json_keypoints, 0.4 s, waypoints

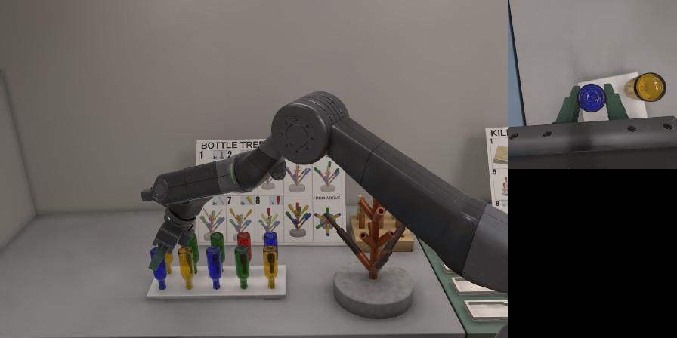R 860 126 90, 41 28 -87, 55 -83 -1, 32. Base. Camera -10 685 712, 64 -67 -37, -73 -68 -5
{"arm": {"points": [810.9, 92.6, 194.7, 845.4, 147.9, 90.6, 874.2, 104.3, 90.2]}, "base": [0.0, 0.0, 0.000]}

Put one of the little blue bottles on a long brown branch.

{"arm": {"points": [810.9, 93.3, 237.3, 854.4, 135.0, 133.0, 865.4, 118.4, 132.9]}, "base": [-0.1, 0.0, 0.000]}
